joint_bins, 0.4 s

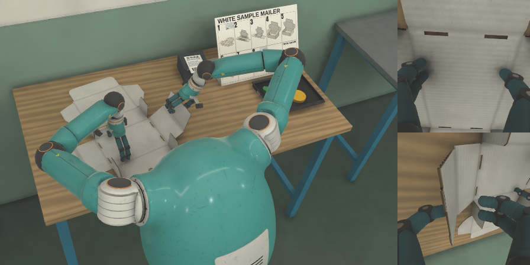R joints 94 83 -88 119 -89 47 144, 472 -204 901, 24 34 -91, -8 94 33, 40, tips 0 -29 130, 12 28 131, -12 28 130. L joints 81 35 -64 91 -108 91 70, 478 50 818, -1 0 -100, 100 1 -1, 115, tips 0 67 145, 12 -66 146, -12 -66 146. Torso joints 451. Base. Camera -516 472 2123, 52 -42 -75, -54 -83 10

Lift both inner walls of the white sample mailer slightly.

159 86 133 129 114 167 187 80 128 128 128 128 128 128 128 128 128 128 128 128 128 128 128 128 233 128 127 129 128 128 128 128 128 128 128 128 128 128
